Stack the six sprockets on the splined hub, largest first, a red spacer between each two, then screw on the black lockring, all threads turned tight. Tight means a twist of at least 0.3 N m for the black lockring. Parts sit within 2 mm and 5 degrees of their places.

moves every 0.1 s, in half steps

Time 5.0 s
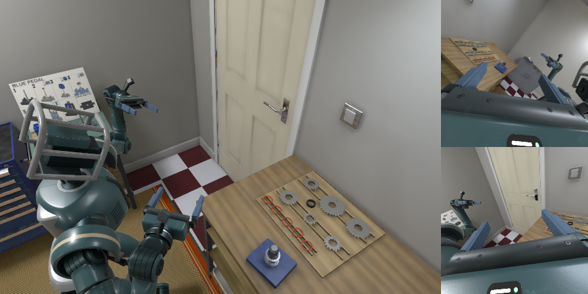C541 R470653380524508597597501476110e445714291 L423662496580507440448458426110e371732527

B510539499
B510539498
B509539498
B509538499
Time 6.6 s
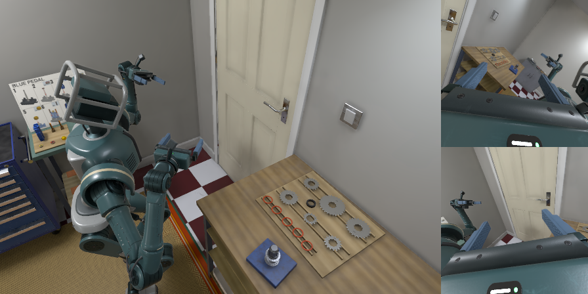C541 R467653441526507596597501474110e440714352 L421662557579507439447458426110e370732589

B506522499
B506521499
B505520499
B504518500
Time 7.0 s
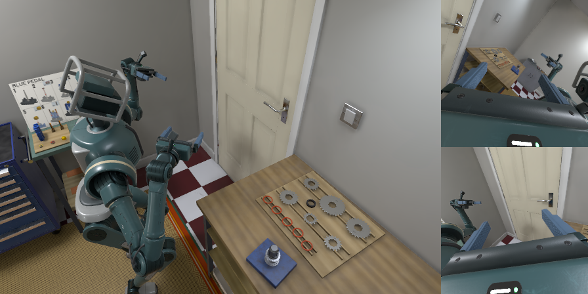C541 R467653451526508596597501474110e440714362 L421662567579507439446458427110e370732599

B504516500
B504514499
B503512499
B502510500
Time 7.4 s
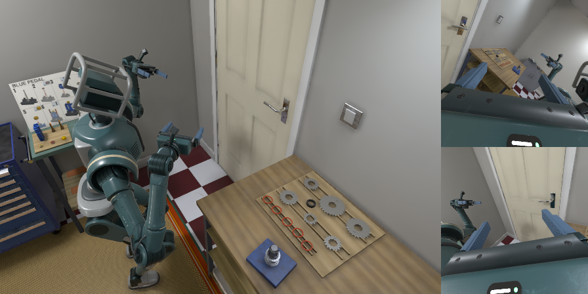C541 R467653457526508596596501474110e439714368 L421662573579507439446458427110e370732605

B502509500
B502507500
B502505500
hold
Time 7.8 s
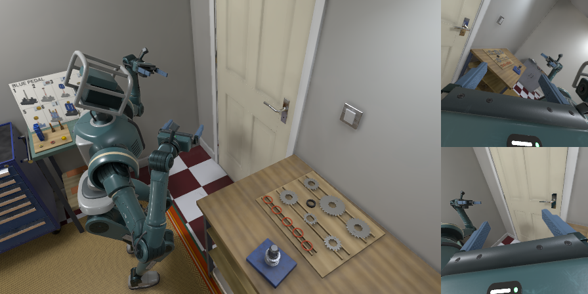C541 R467653461526508596596501474110e439714372 L421662577579507439446458427110e370732608

B501501500
B505502500
B514504500
B524507500
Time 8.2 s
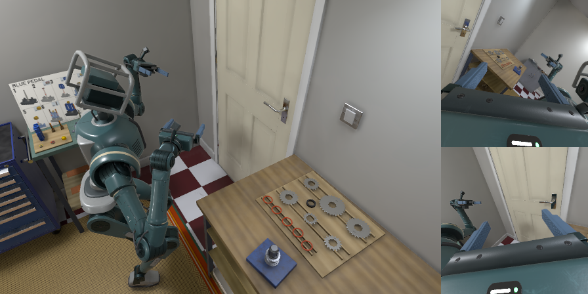C541 R469653462526507596596501474110e442714373 L423662578579507439446459427110e372732610

B534510500
B542512500
B549514500
B554516500
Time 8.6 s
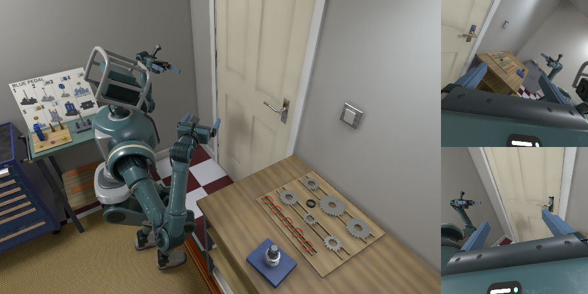C541 R485653472526508596596501474110e457714383 L439662588579507439446458427110e388732620

B559518500
B563518500
B564518500
B564518500
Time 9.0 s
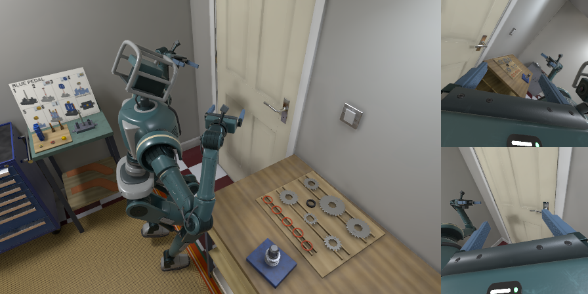C541 R509653487526508596596501474110e481714398 L463662603579507439446458427110e412732635

B563519500
B560518500
B556516500
B551514500
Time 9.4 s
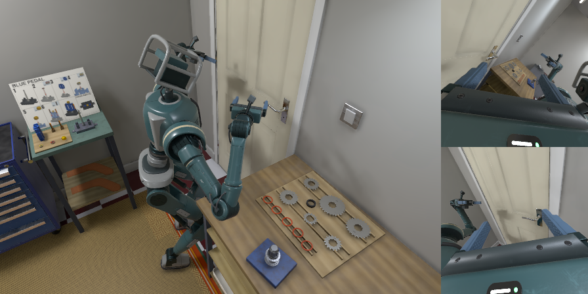C541 R533653502526508596596501474110e505714413 L487662618579507439446458427110e436732650

B545513500
B537511500
B528508500
B519505500
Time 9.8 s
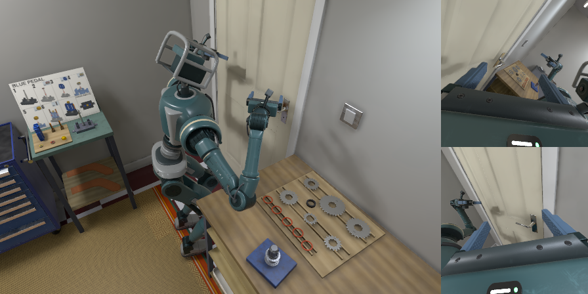C541 R548653511526508596597501474110e520714422 L502662627579507439446458427110e451732659

B509503500
hold
hold
hold
